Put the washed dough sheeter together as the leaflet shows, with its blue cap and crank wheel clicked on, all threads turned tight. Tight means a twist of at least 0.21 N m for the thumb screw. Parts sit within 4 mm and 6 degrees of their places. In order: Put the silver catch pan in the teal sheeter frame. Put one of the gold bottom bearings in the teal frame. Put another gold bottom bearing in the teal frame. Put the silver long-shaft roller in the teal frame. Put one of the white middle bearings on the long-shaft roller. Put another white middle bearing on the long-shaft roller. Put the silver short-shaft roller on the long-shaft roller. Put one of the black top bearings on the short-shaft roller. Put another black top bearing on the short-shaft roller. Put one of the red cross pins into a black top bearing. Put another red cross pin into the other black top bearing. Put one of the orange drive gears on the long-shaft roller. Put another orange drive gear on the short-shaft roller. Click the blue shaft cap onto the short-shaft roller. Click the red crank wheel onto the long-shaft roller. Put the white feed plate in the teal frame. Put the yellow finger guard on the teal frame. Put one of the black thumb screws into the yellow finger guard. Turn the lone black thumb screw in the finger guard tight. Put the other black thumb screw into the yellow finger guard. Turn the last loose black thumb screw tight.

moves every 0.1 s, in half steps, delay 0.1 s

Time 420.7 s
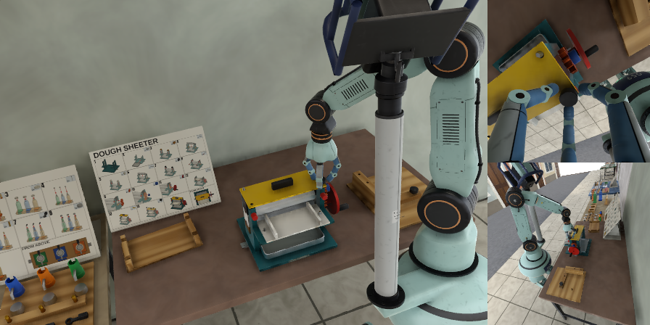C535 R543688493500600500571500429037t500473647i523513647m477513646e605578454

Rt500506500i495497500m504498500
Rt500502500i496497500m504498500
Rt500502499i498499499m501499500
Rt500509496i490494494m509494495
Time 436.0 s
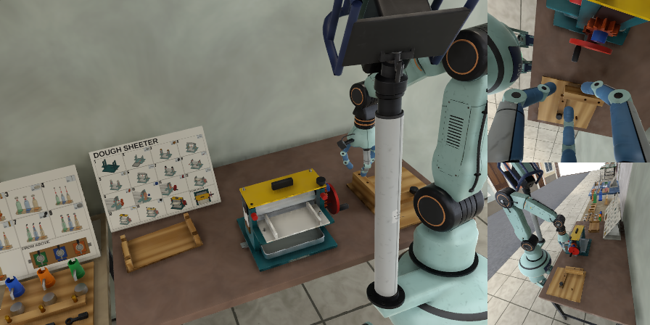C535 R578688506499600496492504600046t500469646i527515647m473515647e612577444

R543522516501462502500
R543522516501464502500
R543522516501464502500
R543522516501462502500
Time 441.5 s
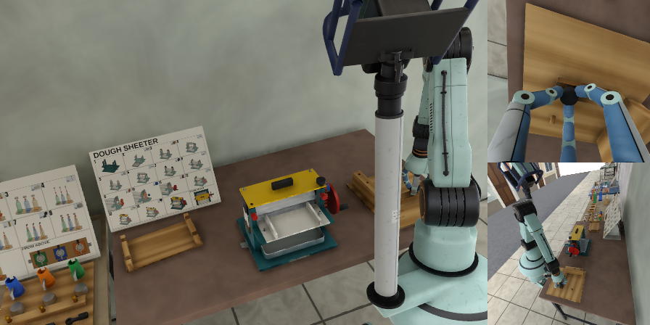C535 R633731526500600500400500492022t500482645i517510646m484509646e618592488

R480430510501488502500
R458424520498478501500
R441434528497470502500
R431448530498466504500
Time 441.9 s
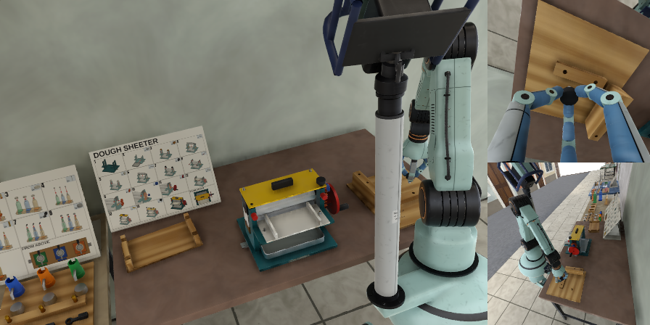C535 R627715529500600500402500481022t500482645i517510646m484509646e614585477

R425458529498464504500
R423462526498464504500
R422464522498464504500
R420466518498462504500
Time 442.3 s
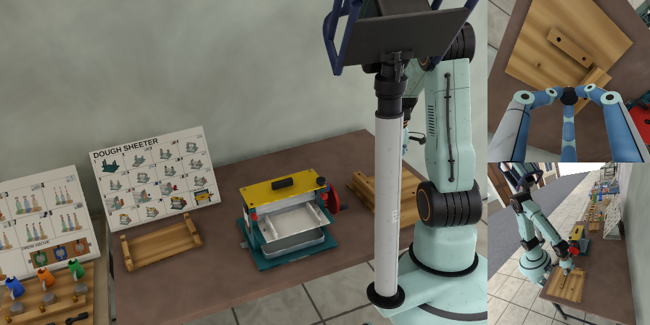C535 R610706535498600498411498455022t500482645i517510646m484509646e609584473

R419468514498462504500
R417470511498464504500
R416470506498464504500
R416470503500464503500
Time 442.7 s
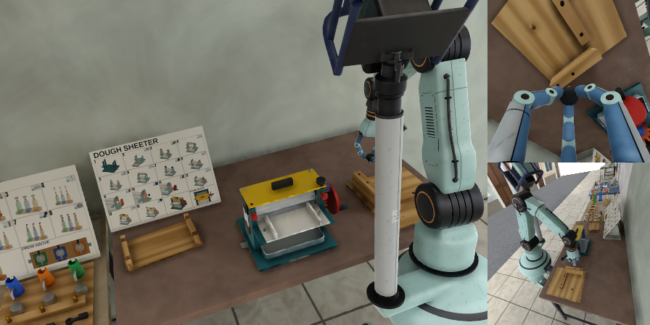C535 R592699537498600496427495432022t500482645i517510646m484509646e605583472

R414470497500464503500
R414472493498464504500
R414472490498464504500
R415472487500464503500i462478467m537480469
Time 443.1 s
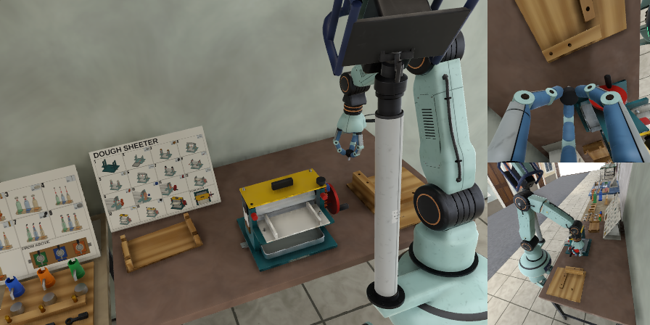C535 R573692537498600494448494415022t500482645i517510646m484509646e601584471

R416472482500464503500
R416474479500464503500
R415474475500464503500
R415472470500462503500
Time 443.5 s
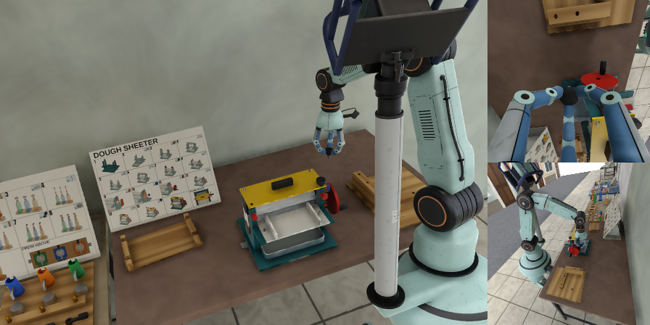C535 R554686532499600494474494404022t500482645i517510646m484509646e597584471

R417472466500462503500
R419472462500464503500
R421474458501464502500
R420474454501464502500
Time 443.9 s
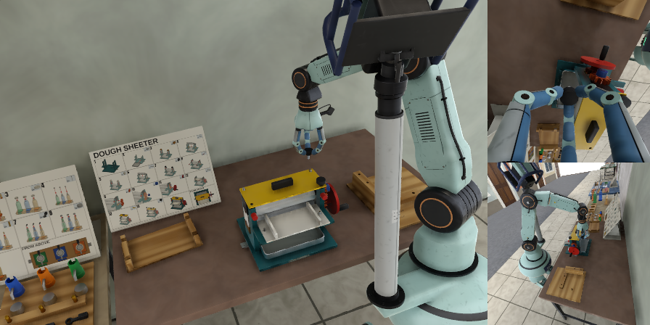C535 R536680525500600494502494400022t500482645i517510646m484509646e592585470

R422474450500464503500
R423474447500464503500
R426478442501464502500
R429478438501464502500
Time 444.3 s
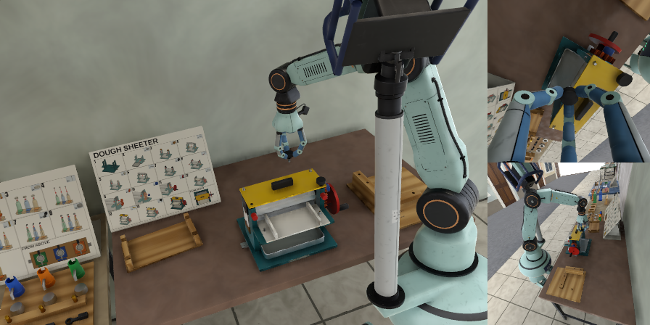C535 R521675515501600495526495403022t500482645i517510646m484509646e586586468

R432478433501464502500
R434480429501464502500
R438486427501462502500
R441492424502462503500
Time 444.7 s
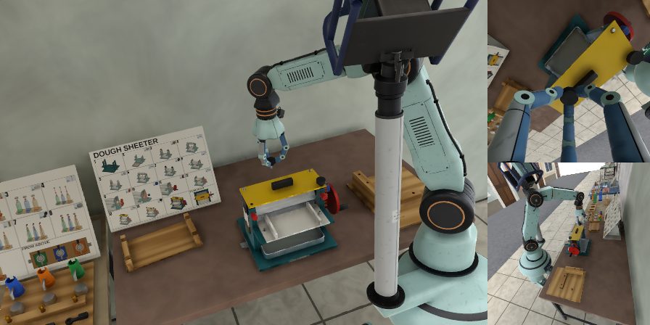C535 R504670499502600497554497416022t500482645i517510646m484509646e580587465

R446500421502464503500
R450510420501466502500
R461532435501472502500
R473550453501480502500m538481469
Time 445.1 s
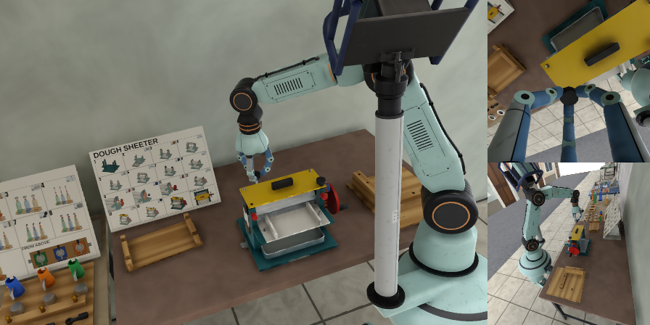C535 R492671482501600500575499433022t500482645i517510646m484509646e574588460

R486544470500488503500
R494524485500494503500
R498510494
hold
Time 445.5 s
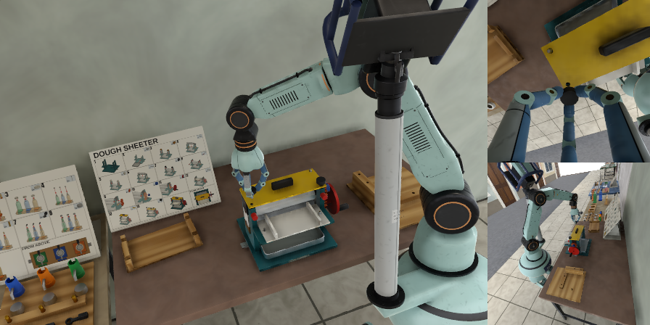C535 R489679476500600500580500440022t500482645i517510646m484510646e571590459

hold
hold
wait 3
R498510497501500502500
R495520496
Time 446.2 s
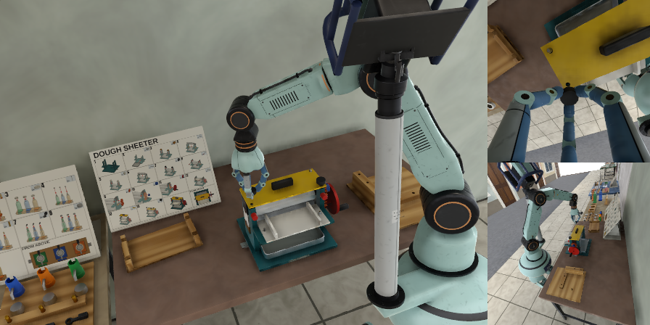C535 R489679476500600500580500440022t500482645i517510646m484510646e571590459

R496522498501500502500
R499520498
R502516499
R500514500
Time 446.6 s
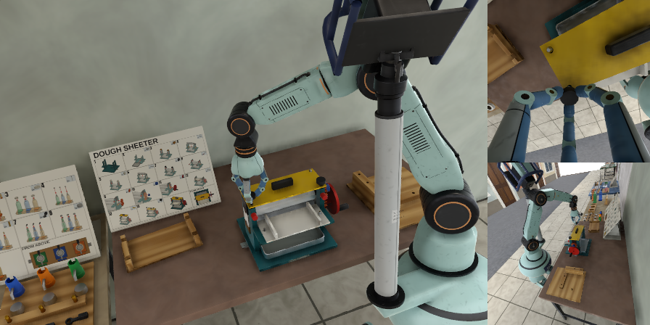C535 R488683475499600501580502440022t500482645i517510646m484510646e569590459

R498510501
R500504500
hold
hold
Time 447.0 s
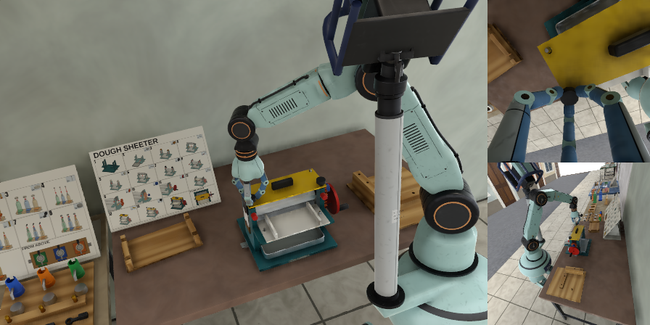C535 R488685475499600501580502440022t500482645i517510646m484510646e569591459

R500504500
R500510500500508500500
R500508500500544500500
R503504500500584500500
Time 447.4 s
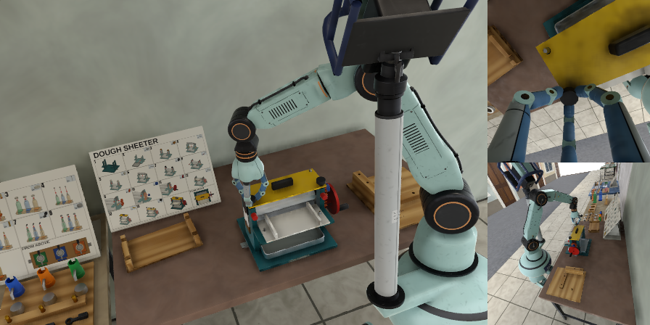C535 R488686475499600501576502435022t500482645i517510646m484510646e568591459

R503504500500602500500
R503504500498606501500
R503504500498608501500
R503504500498608501500
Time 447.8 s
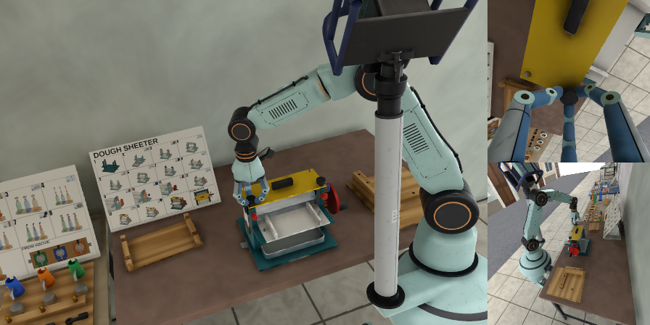C535 R488686475498600501511501401022t500482645i517510646m484510646e568591459

R502504499498606501500
R502504499498608501500
R500504500500608500500
R500504500500608500500
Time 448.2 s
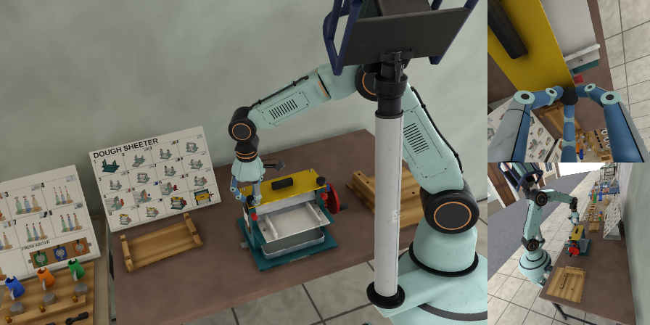C535 R488686475498600501444500417022t500482645i517510646m484510646e569591459

R500504500498606501500
R500504500498606501500
R500504500498608501500
R500504500500608500500
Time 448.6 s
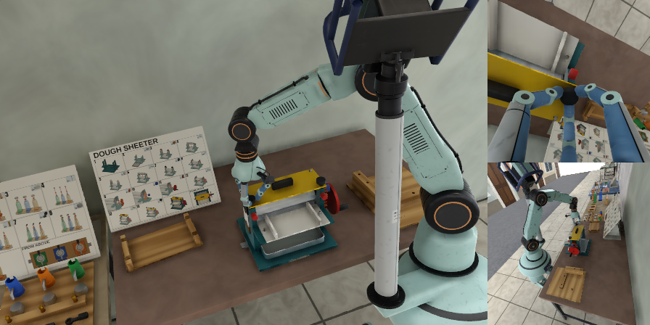C535 R489686475499600501400499492022t500482645i517510646m484510646e568591459

R500504500500606500500
R500504500498606501500
R500504500498608501500
R498504501500608500500
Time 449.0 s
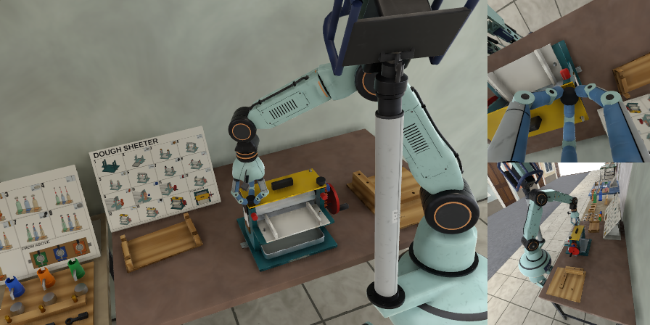C535 R489686475499600501425498566022t500482645i517510646m484510646e568591459

R498504501500606500500t500528483i461479467
R498504501498606501500
R500504503498608501500
R500504503500608500500
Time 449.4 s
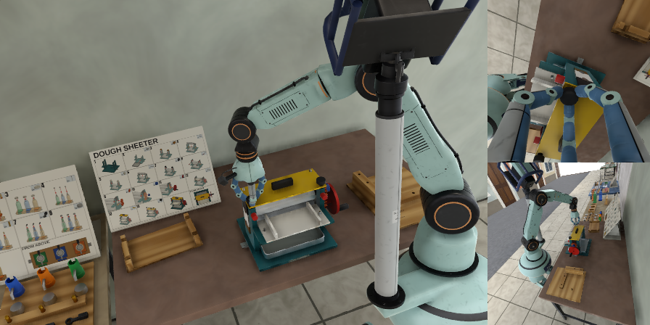C535 R489686475499600501484499599022t500482645i517510646m484510646e568591459

R500504503500606500500
R500504503500606500500
R501504502498606501500
R501504502498606501500
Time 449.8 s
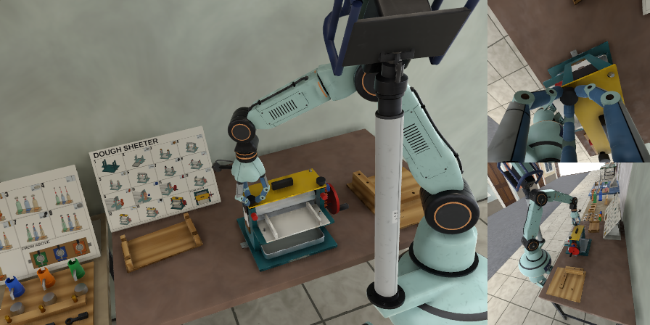C535 R488686475499600501567500574022t500482645i517510646m484510646e568591459

R501504502500608500500
R501504502500600500500
R501504502500562500500
hold
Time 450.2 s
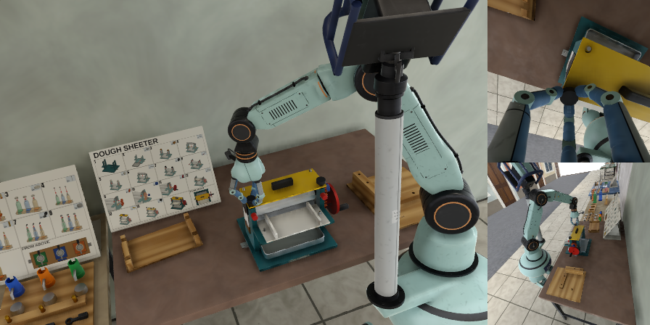C535 R488686475499600501600501510022t500482645i517510646m484510646e568591459

R501504502500504500500
hold
Rt500522488i468484477m530484479
Rt500508497i488494495m511494495
Rt500499500i501500500m499500500
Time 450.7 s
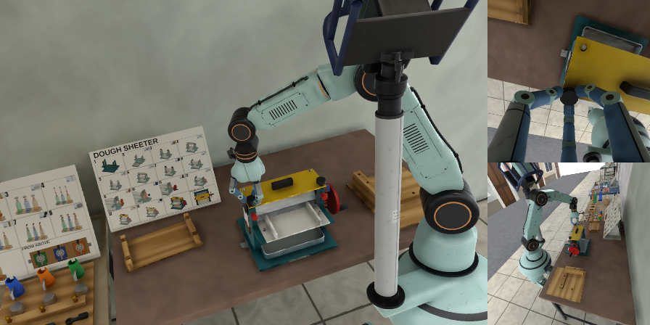C535 R488686475499600502600501506022t500482645i517510646m484510646e568591459

R501504502t500497500i503501500m498502500
Rt500496500i504502500m497503500
Rm498502500
hold
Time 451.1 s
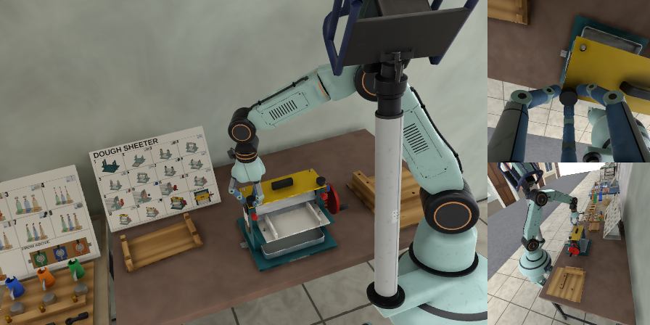C535 R488687475499600501600501506030t500477646i520511646m481512646e568591459

Rt500499500i502501500m498501500
R500500500500494500500t500498500m498501500
R500500500500458500500i501501500m498501500
R500500500500418500500
